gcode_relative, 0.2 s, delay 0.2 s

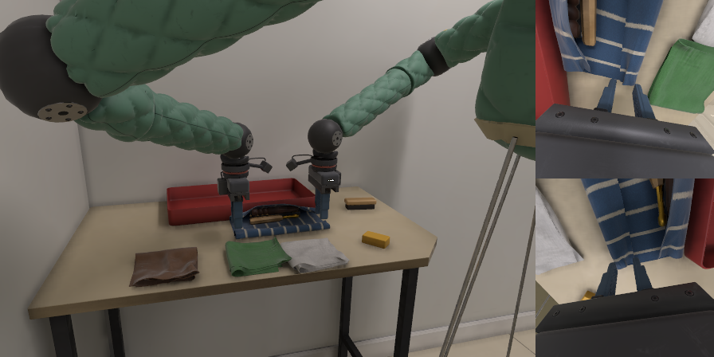R 578 -32 46, 1 0 -100, 88 -47 0, 28. L 678 179 46, 0 0 -100, -90 43 0, 30. Base. Camera -55 697 417, 73 -62 -28, -65 -76 0

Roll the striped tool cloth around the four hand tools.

T1 G91 G1 X-0.3 Y0.3 Z-3.3
T2 G91 G1 X-0.3 Y0.4 Z-2.6
